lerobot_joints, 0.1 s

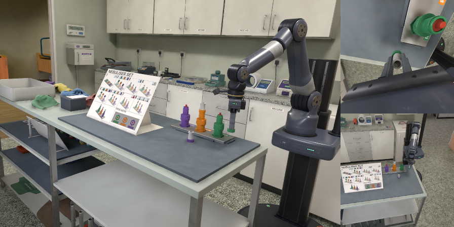R joints 21 34 84 0 61 40, 491 -170 110, 0 0 -100, -88 -48 0, 23. Torso joints 499. Base. Camera 1486 324 421, -74 -63 -25, -66 75 6
{"j1.pos": 21.5, "j2.pos": 34.5, "j3.pos": 84.3, "j4.pos": -0.2, "j5.pos": 61.0, "j6.pos": 40.1, "grip.pos": 21, "t1.pos": 499.4, "forward.pos": 0.0, "left.pos": 0.0, "turn_left.pos": 0.0}

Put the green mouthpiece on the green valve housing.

{"j1.pos": 23.2, "j2.pos": 31.0, "j3.pos": 82.0, "j4.pos": -0.2, "j5.pos": 66.7, "j6.pos": 29.4, "grip.pos": 10, "t1.pos": 499.4, "forward.pos": 0.0, "left.pos": -0.2, "turn_left.pos": 0.0}
